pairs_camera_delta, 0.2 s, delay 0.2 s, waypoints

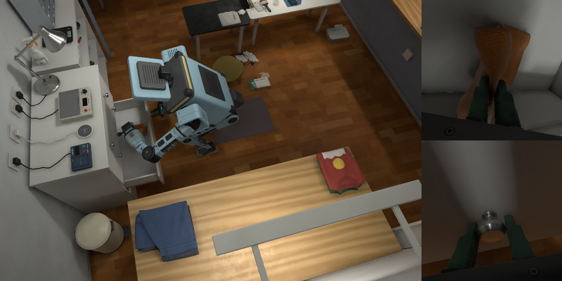R -488 -219 2376, -88 38 29, -23 -87 44, 34. L -600 -68 2200, -9 9 99, -22 -97 7, 9. Base. Camera 2414, -1 -44 -90

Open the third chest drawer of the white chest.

R: position x=+2 y=+1 z=+0 rotation rx=+0.5 ry=+0.1 rz=-0.1 grip=-34 | L: position x=+4 y=+15 z=+6 rotation rx=+1.5 ry=-0.1 rz=+0.6 grip=-3 | base forward=+0 left=+1 turn_left=+0.0
